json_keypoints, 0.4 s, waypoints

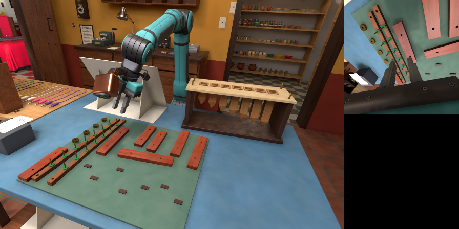R 724 -259 934, 6 -33 -94, 42 87 -27, 27. Base. Camera 1351 -55 1248, -88 -1 -47, -3 100 4
{"arm": {"points": [716.4, -219.4, 1046.7, 714.0, -279.0, 939.9, 733.8, -238.2, 927.1]}, "base": [0.0, 0.0, 0.000]}

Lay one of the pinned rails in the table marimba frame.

{"arm": {"points": [772.7, -346.1, 959.3, 765.6, -368.3, 839.3, 779.4, -323.2, 839.4]}}
